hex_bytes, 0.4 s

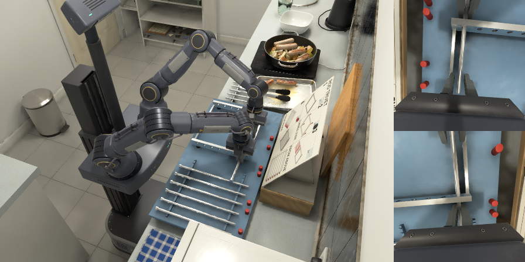R 133 1067 843, 3 100 6, 92 0 -39, 9. L 190 1066 979, -8 98 -19, -92 0 38, 22. Base. Camera 1164, -3 73 69, 100 5 0

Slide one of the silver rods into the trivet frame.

800800800800800800C8D7F97FE800800800800FFF800800800
